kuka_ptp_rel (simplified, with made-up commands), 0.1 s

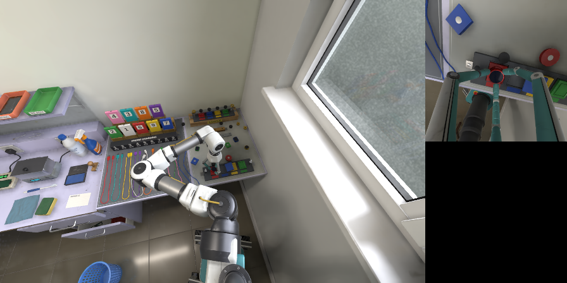R joints 87 14 94 129 -83 -97 35, 118 -504 41, 1 5 -100, -100 -5 -1, 34, tips 0 -22 199, 20 12 199, -21 12 199. Torso joints 265. Base. Head -84 56. Camera 82 -79 997, 6 -55 -83, -99 -11 0

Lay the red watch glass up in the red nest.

PTP_REL {A1 -0.04, A2 0.06, A3 0.09, A4 -0.03, A5 0.07, A6 0.04, A7 -0.04}
GRIP(19.3)
